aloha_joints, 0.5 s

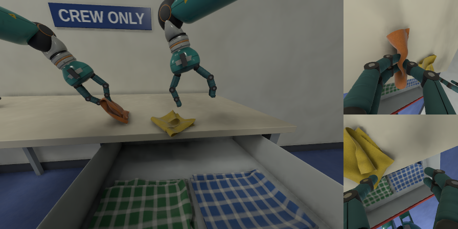R joints 122 39 -98 73 -77 94 -20, 559 -123 908, -8 -32 -94, -21 -92 33, 94, tips 0 -56 146, 12 55 147, -12 55 147. L joints 102 64 -85 67 -51 59 -61, 652 203 886, 16 -53 -83, 21 -80 56, 0, tips 0 9 147, 12 -6 147, -12 -5 148. Torso joints 415. Base. Head -6 20. Camera 193 -9 986, 93 -9 -34, -10 -99 0
[1.782, 1.116, -1.482, 1.175, -0.898, 1.022, -1.064, 0.00, 0.000, 0.009, 0.147, 0.012, -0.006, 0.147, -0.012, -0.005, 0.148, 2.131, 0.673, -1.706, 1.269, -1.352, 1.645, -0.358, 0.74, 0.000, -0.056, 0.146, 0.012, 0.055, 0.147, -0.012, 0.055, 0.147, 0.415, 0.000, 0.000, 0.000, -0.101, 0.351]

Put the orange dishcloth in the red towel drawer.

[1.787, 1.326, -1.553, 1.600, -1.025, 0.644, -0.643, 0.00, 0.000, -0.004, 0.141, 0.012, 0.003, 0.143, -0.012, 0.007, 0.143, 2.131, 0.673, -1.706, 1.269, -1.353, 1.644, -0.358, 0.75, 0.000, -0.056, 0.146, 0.012, 0.055, 0.146, -0.012, 0.055, 0.147, 0.415, 0.000, 0.000, 0.000, -0.102, 0.352]
